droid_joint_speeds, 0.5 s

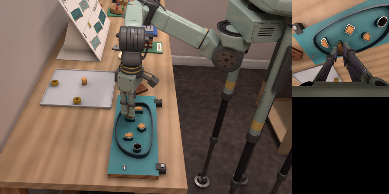R joints 32 107 -76 109 -69 97 -69, 627 192 68, 0 0 -100, 51 86 0, 15. Torso joints 585. Base. Camera 740 936 687, -17 -78 -60, -98 17 6

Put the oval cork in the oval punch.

[0.00, -0.03, -0.04, 0.03, -0.04, -0.03, 0.01, 0.93, 0.000, 0.000, 0.000, 0.000]
